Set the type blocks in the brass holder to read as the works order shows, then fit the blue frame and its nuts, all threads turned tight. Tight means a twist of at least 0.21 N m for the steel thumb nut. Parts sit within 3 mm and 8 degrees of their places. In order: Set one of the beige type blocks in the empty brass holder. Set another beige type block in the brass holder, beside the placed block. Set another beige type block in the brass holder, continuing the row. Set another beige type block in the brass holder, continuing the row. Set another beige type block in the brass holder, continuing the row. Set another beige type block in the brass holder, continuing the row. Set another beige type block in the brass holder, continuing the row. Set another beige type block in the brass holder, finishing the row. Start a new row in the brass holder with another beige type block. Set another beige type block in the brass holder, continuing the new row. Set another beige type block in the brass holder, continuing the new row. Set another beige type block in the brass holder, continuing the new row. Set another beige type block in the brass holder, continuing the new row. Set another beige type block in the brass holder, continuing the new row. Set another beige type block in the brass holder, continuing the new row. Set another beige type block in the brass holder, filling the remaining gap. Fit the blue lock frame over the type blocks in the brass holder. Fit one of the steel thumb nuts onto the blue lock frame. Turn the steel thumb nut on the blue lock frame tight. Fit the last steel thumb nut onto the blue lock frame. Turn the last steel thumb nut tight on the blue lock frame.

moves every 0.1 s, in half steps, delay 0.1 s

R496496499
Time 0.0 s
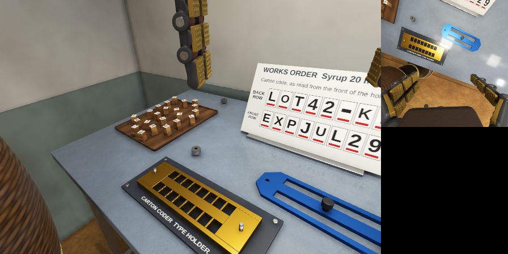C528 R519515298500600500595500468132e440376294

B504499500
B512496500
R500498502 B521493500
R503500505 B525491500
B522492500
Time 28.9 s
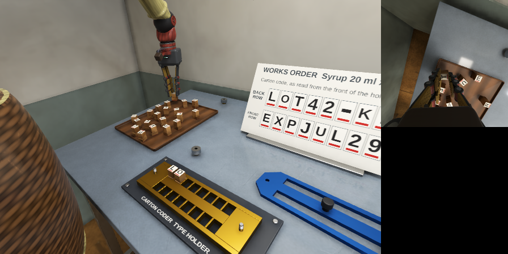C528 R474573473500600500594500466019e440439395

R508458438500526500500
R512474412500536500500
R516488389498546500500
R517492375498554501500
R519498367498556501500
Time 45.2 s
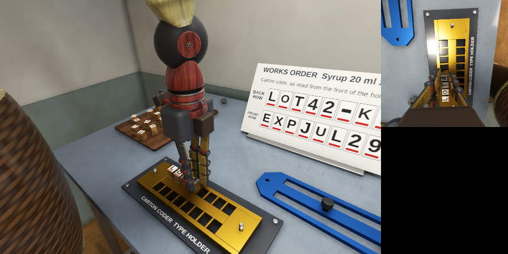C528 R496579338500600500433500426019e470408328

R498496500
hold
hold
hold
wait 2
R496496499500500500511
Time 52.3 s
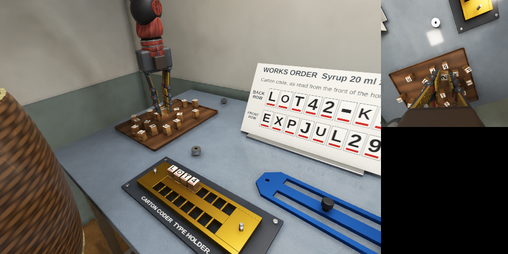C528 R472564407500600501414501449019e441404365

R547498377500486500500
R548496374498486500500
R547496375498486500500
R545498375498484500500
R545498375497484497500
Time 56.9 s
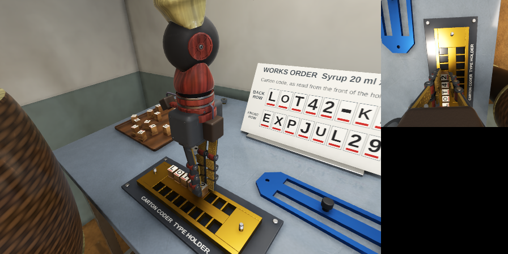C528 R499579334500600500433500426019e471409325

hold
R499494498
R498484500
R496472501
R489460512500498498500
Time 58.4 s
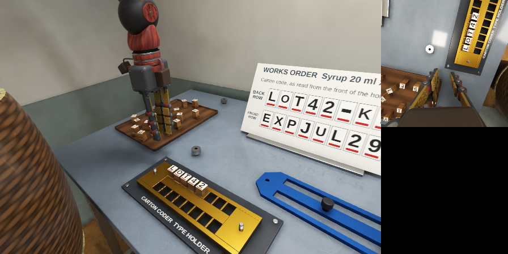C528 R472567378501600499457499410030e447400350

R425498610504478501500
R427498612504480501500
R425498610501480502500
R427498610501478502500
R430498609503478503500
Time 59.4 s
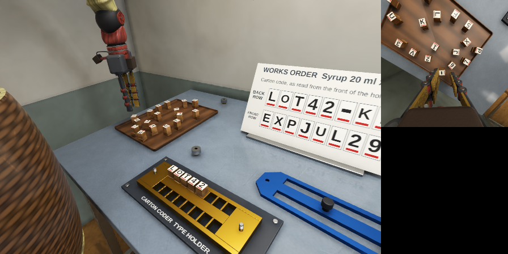C528 R438569431501600499490499400030e422409379

R498518501
R500512498
R502504499
hold
hold
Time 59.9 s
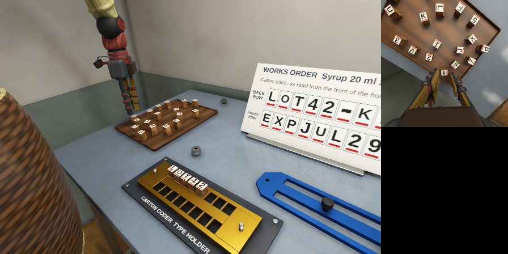C528 R437573432501600500490500400030e422412381

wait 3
R505496497
hold
R503496497
hold
R501498496
hold
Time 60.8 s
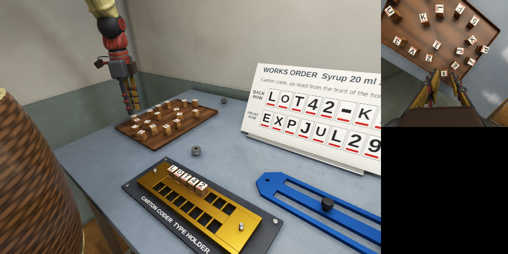C528 R437573432501600500490500400030e422412381

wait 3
R500500498
R500504498
R500514498
R500522498
R500522498
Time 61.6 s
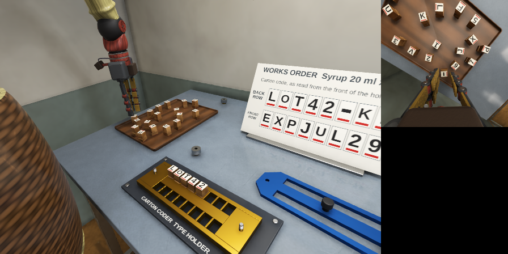C528 R437575432501600500490500400030e422414382

R502518499500498500486
R501512496
R501504496500500500481
hold
R500498498
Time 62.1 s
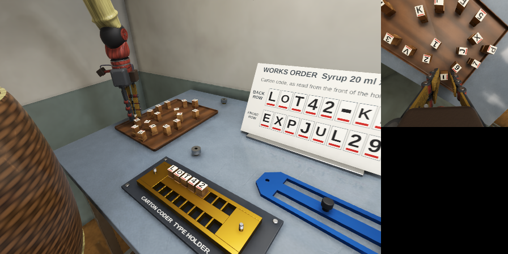C528 R437580432500600500491500400026e423417384

hold
hold
hold
R500496498
R500492498
R502482499
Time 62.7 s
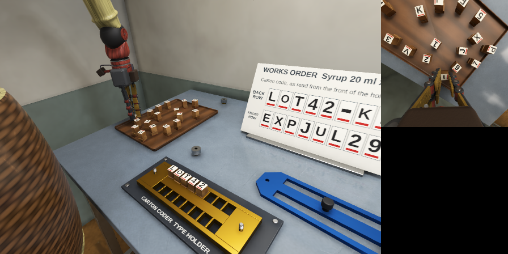C528 R437580432501600500491500400019e423417384

R503464497
R504450493
R508442483500502502500
R519442472500506502500
R535458448500510500500
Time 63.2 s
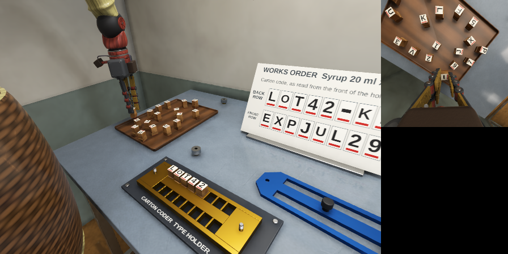C528 R438570430500600500491500400019e422410379

R551476423500514500500
R563490404500518500500
R570494393498520500500
R573498388498520500500
R573498388498520500500
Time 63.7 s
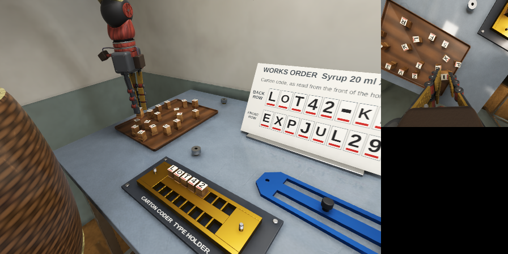C528 R452564410500600501477501403019e431401366

R572498385498520500500
R573498388499520498500
R573498388499520498500
R571498387499520498500
R571498387496520499500
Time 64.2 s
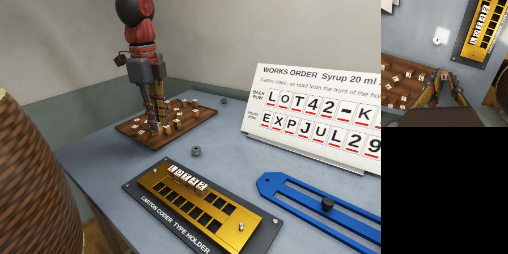C528 R472564379499600501459501409019e445398350

R573498388496520499500
R573498388498520500500
R571498389499520498500
R568498395497520497500
R561502403497518497500
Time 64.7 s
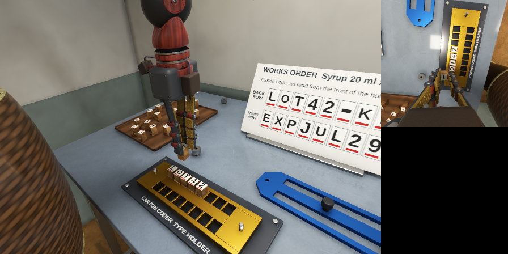C528 R492564349499600501442501418019e458397331

R549510423498514500500
R535520445498510500500
R519528470
R509530488499502498500
R499526496
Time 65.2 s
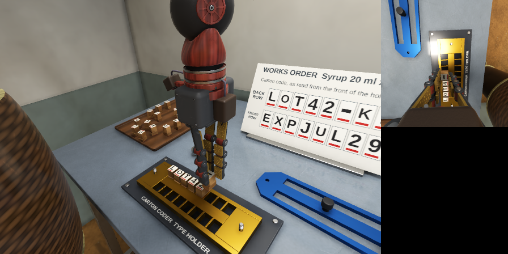C528 R504569331499600501433500426019e467402320

R499518498
R497510497
hold
R498498500
hold
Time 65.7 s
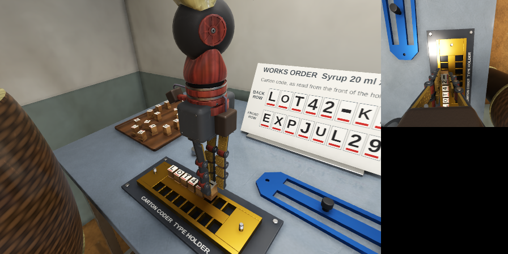C528 R504574330500600500433500426019e470406320

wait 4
R494496499
R494496501
hold
hold
hold
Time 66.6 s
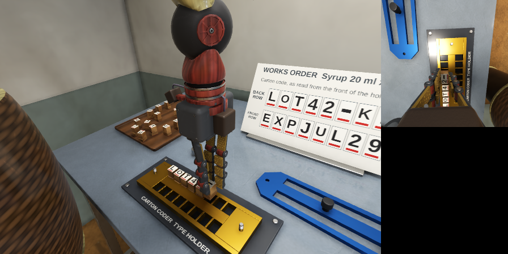C528 R503574330500600500433500426019e470406321

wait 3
R499498498
R499502498
R497506497
R497506497
R498506500
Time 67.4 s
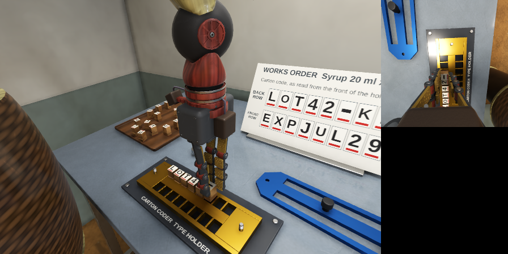C528 R504575330500600500433500426019e471407321

R498506500
R496508499
R498506500
R498506500
R499506498
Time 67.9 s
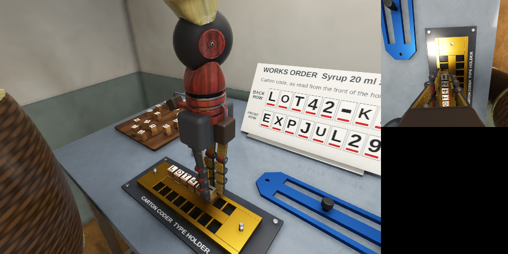C528 R504578330500600500433500426019e472409321

R497504497
hold
R496500499
hold
hold
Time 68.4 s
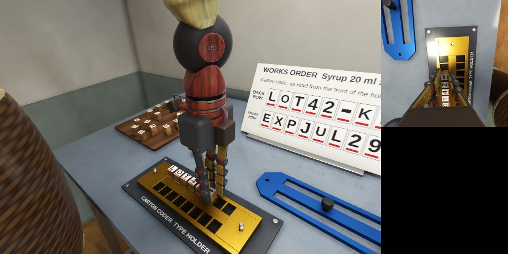C528 R504579330500600500433500426019e473410321

R498498500500502500511
hold
R496498499500500500500
hold
hold
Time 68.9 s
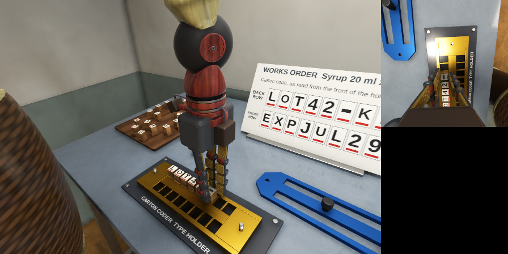C528 R504579330500600500433500426026e473410322

R499494498
R499484498
R498474501
R494460515500504500500
R491450531500506500500
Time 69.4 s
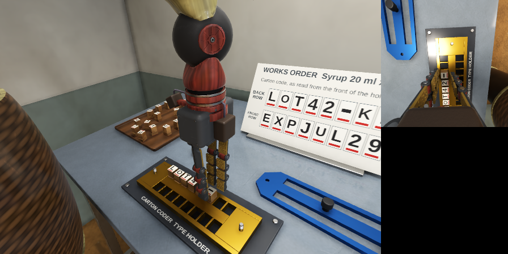C528 R503575331500600500432500426030e471408321

R483456558500512500500
R476470585500518500500
R473484609500522500500
R470492620500524500500
R467498626502524500500
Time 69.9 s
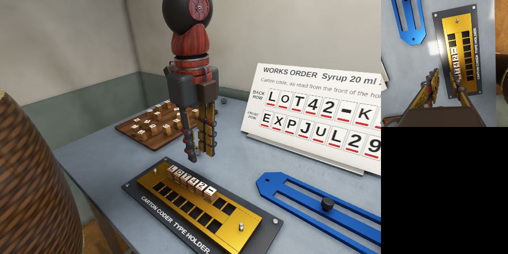C528 R498567352500600499422500437030e463401332

R466498628502526500500
R466498628502526500500
R468496628502526500500
R466498628502526500500
R466498628504526501500
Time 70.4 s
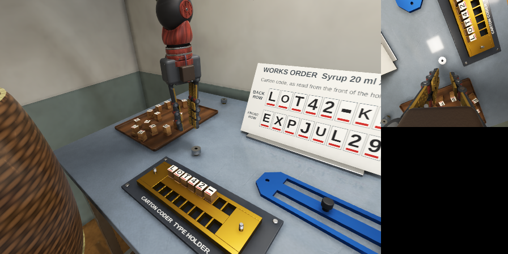C528 R490567388500600498409500458030e455405352

R466498628504526501500
R468498628502526500500
R468498628502526499500
R468498622502526499500
R472498604502522500500
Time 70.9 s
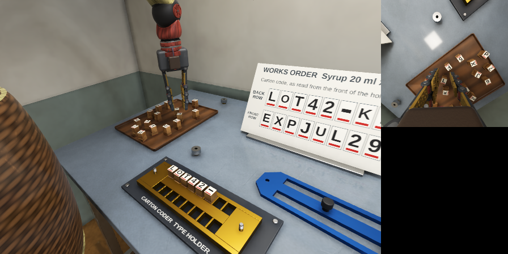C528 R482568423501600499402500481030e447412370

R478500585504516501500
R487508555504512501500
R493516529
R498518510502502500500
R500516502
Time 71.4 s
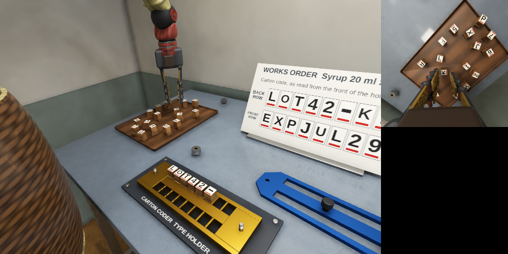C528 R478571440500600499400500493030e444420380

hold
R499502496
hold
hold
hold
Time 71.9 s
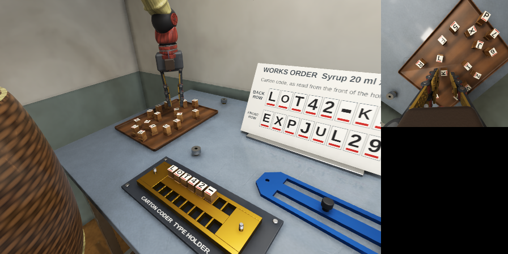C528 R478573440500600500400500493030e444422381

hold
hold
R500496498
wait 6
R499500498500502500500
R499506496
R499514496500502500500
R499520496500502500500
R499522498
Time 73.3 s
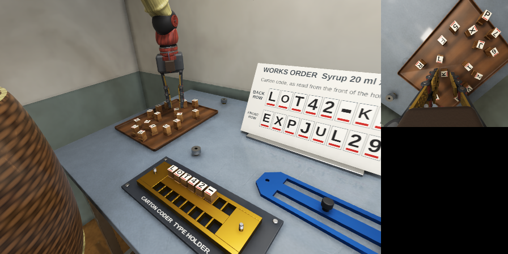C528 R478574440500600500400500494030e445423382

R500518500500502498486
R500512500
R499506498500500500481
R497500495
hold
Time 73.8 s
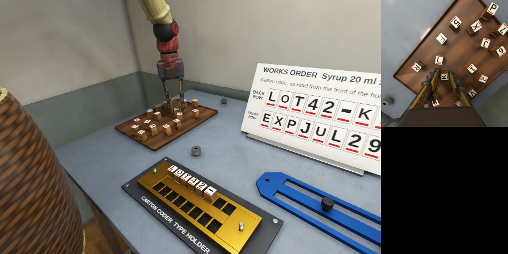C528 R478580440500600500400500495028e445427383

R499496498
hold
hold
hold
R499490498
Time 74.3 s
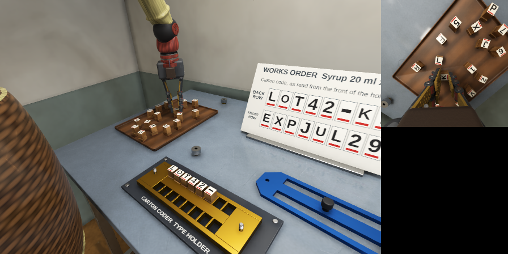C528 R478580440500600500400500495019e445427383

R499482498
R499464498
R499450494
R504440484500496500500
R508444467500494500500
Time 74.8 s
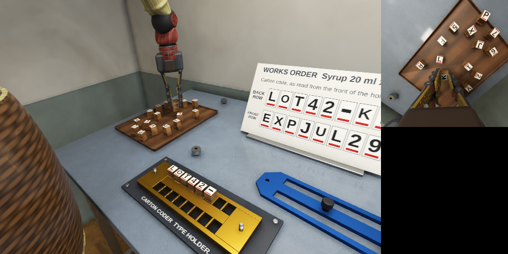C528 R478572439500600500400500494019e444422381

R516456442500490500500
R522474415500484502500
R529488392500478502500
R534494379498476500500
R534498372498476500500
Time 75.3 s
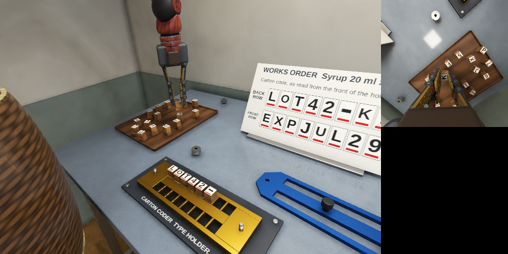C528 R484564418500600501402500480019e447410369

R532498370498474500500
R532496370498474500500
R532496372498474500500
R534498372498474500500
R532498370498474500500
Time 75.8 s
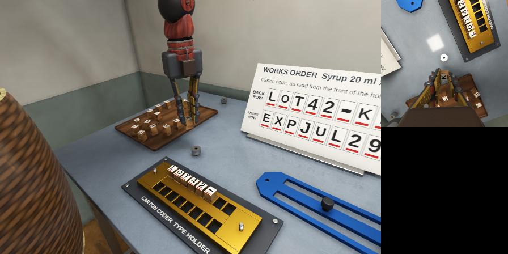C528 R492564386500600501409500459019e454403351

R532496372498474500500
R532496372498476500500
R534498372499476498500
R533498374499474498500
R529500384496476499500
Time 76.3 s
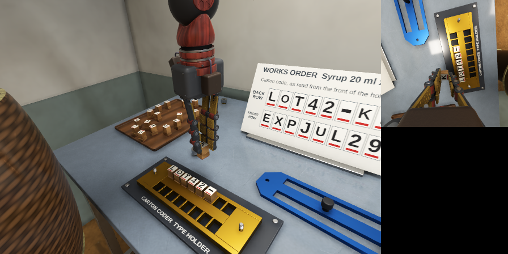C528 R501564351500600501421501439019e462400331

R526504397496480499500
R520514424498484500500
R511524451498490500500
R506530475
R502530492
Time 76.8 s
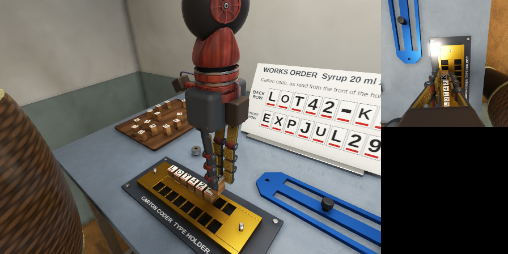C528 R508569327499600500432500426019e468402318

R500522498
R499514498
R497504497
hold
hold
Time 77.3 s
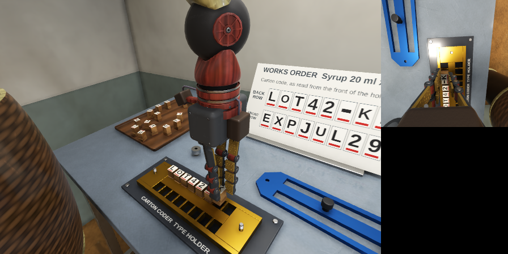C528 R508574326500600500432500426019e472407318

R498498500
hold
R498498500500498500500
hold
hold
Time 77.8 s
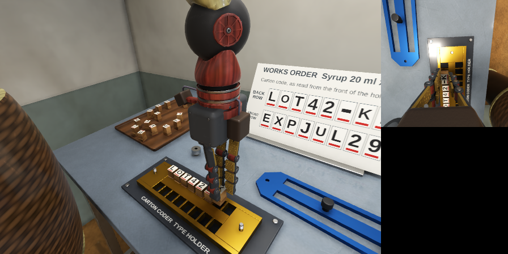C528 R508574326500600500433500426019e472407318

hold
hold
R496496499
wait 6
R496498499
R496502499
R496506499
R496506499
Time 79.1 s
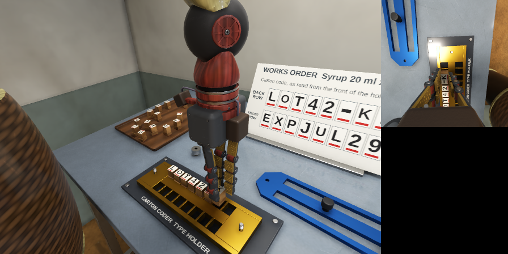C528 R508575326500600500433500426019e472407318

R498506500
R499506498
R496508499
R496508499
R498506500
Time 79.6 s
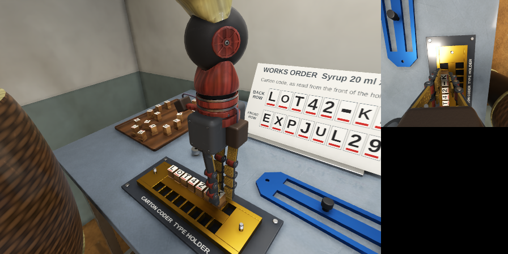C528 R508577326500600500433500426019e473409318

R498506500
R498504500
hold
hold
R496498499500502500511
R496496499
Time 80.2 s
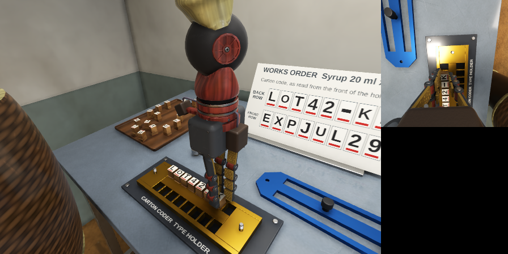C528 R508579327500600500433500426019e474411319

hold
hold
hold
R499494498
R499484498
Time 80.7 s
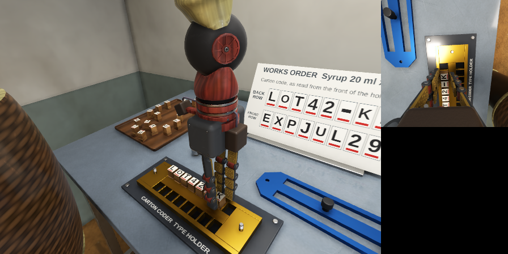C528 R507579327500600500432500426030e474411319

R498474501
R489460512500498498500
R476452525
R458456548500498500500
R443468569500498502500
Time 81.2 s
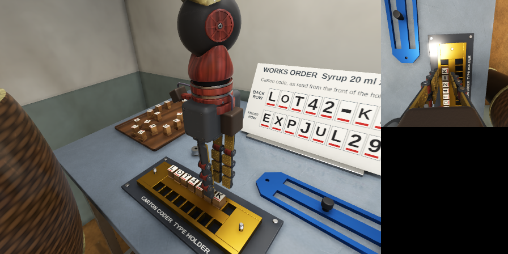C528 R505571329501600500433500426030e469404320

R431484587500496502500
R420494596500494500500
R415498601502496500500
R414498603502496500500
R417498602502496500500
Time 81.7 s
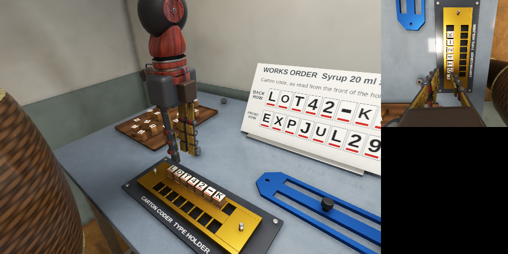C528 R487567353501600499436500423030e456399336

R417498602501496502500
R416498604503496503500
R416498604504494501500
R416498604
R416498604501496502500
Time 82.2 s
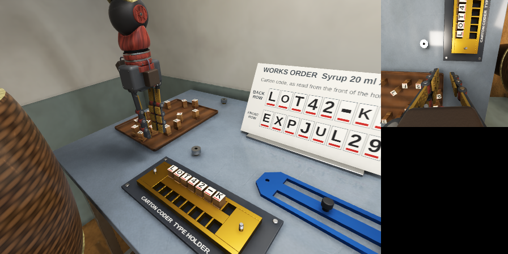C528 R465567382501600499439500421030e442400354

R420498596501496502500
R430498588501496502500
R448504566
R465510545503498503500
R482516523
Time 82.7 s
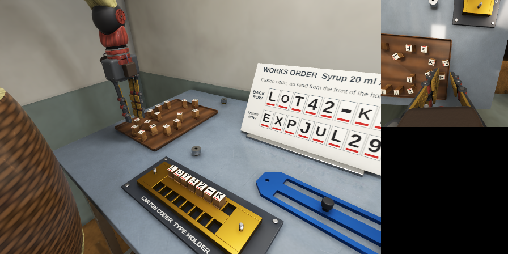C528 R447568405501600499442499419030e428403368

R494518507
R500516500
R500510498
hold
hold
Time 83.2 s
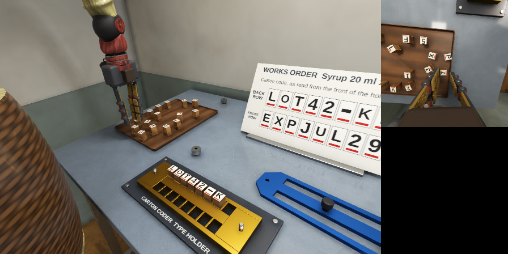C528 R443573410500600500442500418030e427407372

hold
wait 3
R502498499
R504498499
hold
hold
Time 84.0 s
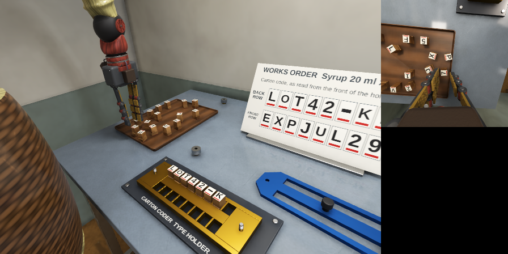C528 R443573410500600500442500418030e428407372

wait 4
R501500496
R500504498
R500514498
R500522498
R501524496
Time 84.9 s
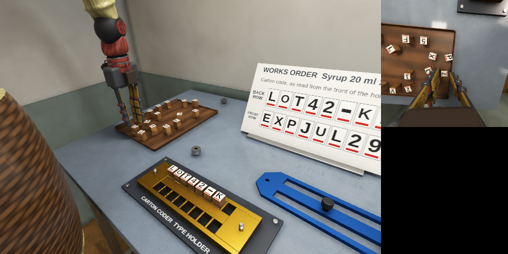C528 R444574410500600500442500418030e428408372

R500518498500500500486
R501510496
R501506496500500500481
hold
hold
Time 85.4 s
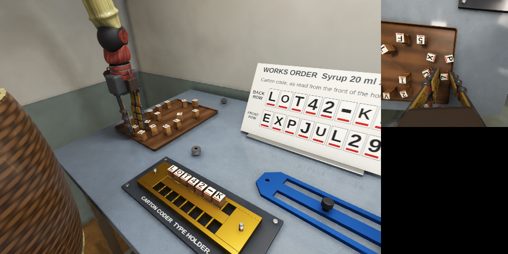C528 R444580410500600500442500418029e429412375

hold
hold
hold
R500496498
R500490498
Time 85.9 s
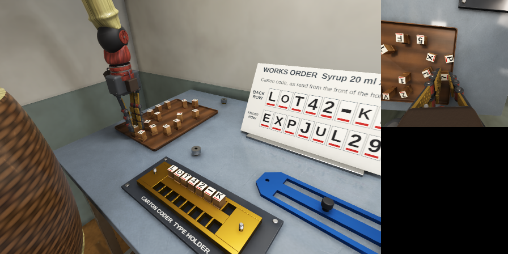C528 R444580410500600500442500418019e429412375

R500482498
R500466498
R501450494
R509442486
R521444472500502500500
